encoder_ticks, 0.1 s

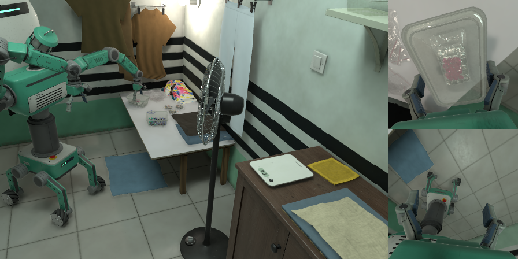R joints 152 11 48 108 -32 -64 58, 393 -79 439, 0 0 -100, 0 -100 0, 116. L joints 134 77 -38 54 -8 -44 -72, 150 900 62, 0 0 -100, 4 -100 0, 112. Torso joints 22. Base. Camera 1577 -1317 1232, -32 81 -49, 92 40 5
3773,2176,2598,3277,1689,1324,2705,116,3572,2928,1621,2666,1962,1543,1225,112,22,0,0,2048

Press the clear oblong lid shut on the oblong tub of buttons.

3774,2180,2596,3280,1687,1325,2704,116,3592,2917,1589,2678,1980,1545,1216,103,23,0,0,2048
